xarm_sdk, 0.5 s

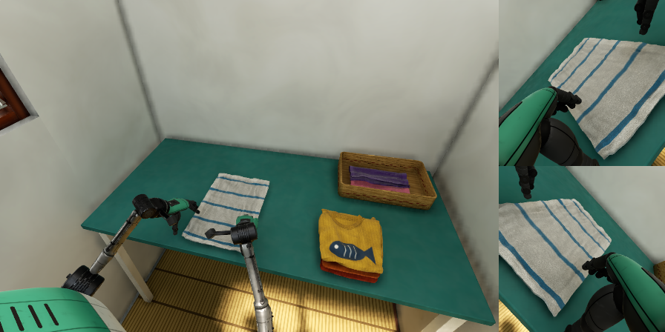R 653 -132 878, 8 2 -100, 95 31 8, 96, tips 15 -12 123, 21 106 124, 4 106 125, -13 107 122, -28 101 104. L 660 107 879, 7 -3 -100, -95 30 -8, 96, tips 15 12 123, 21 -106 124, 4 -106 125, -13 -107 122, -28 -102 103. Base. Camera 146 -350 1651, 74 26 -62, 31 -95 -4
right.set_servo_cartesian([653.3, -132.4, 877.8, 175.5, 0.6, 108.1])
right.set_gripper_position(850)
right.move_thumb(14.8, -12.0, 123.0)
right.move_index(21.0, 105.8, 124.2)
right.move_middle(3.7, 106.0, 125.3)
right.move_ring(-12.6, 107.0, 122.0)
right.move_little(-27.7, 101.1, 104.0)
left.set_servo_cartesian([660.2, 106.9, 878.5, -175.6, -0.2, -107.6])
left.set_gripper_position(850)
left.move_thumb(15.1, 12.2, 122.9)
left.move_index(20.9, -105.8, 124.2)
left.move_middle(4.0, -106.4, 125.2)
left.move_ring(-12.7, -106.5, 121.5)
left.move_little(-27.7, -102.1, 103.2)
base.move(0.0, 0.0, 0.0)

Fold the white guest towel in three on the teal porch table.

right.set_servo_cartesian([615.5, -132.4, 861.2, 168.3, 0.4, 108.3])
right.move_thumb(14.8, -12.2, 123.5)
right.move_index(20.9, 105.6, 124.3)
right.move_middle(3.7, 106.6, 125.3)
right.move_ring(-12.5, 107.0, 122.0)
right.move_little(-28.2, 104.0, 102.4)
left.set_servo_cartesian([625.1, 118.3, 862.9, -167.9, -0.1, -108.1])
left.move_thumb(15.2, 12.1, 122.9)
left.move_index(20.9, -106.1, 124.0)
left.move_middle(4.1, -106.5, 125.4)
left.move_ring(-12.6, -106.7, 121.5)
left.move_little(-27.6, -102.2, 103.1)
